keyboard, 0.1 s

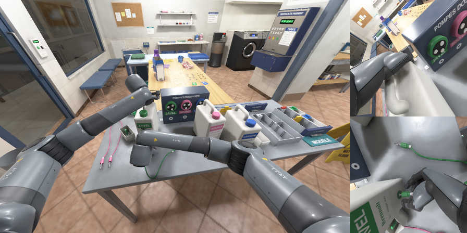R -152 523 401, -46 30 83, 45 89 -7, 31, tips 16 22 123, 26 70 125, 6 68 116, -13 40 67. L -150 403 569, 0 100 0, 2 0 -100, 0, tips 59 -90 67, 27 -87 125, 6 -88 125, -16 -89 121. Base. Camera 1460, 0 63 77, 100 0 0

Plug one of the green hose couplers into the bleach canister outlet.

R> a1 f2 middle 0 1 1
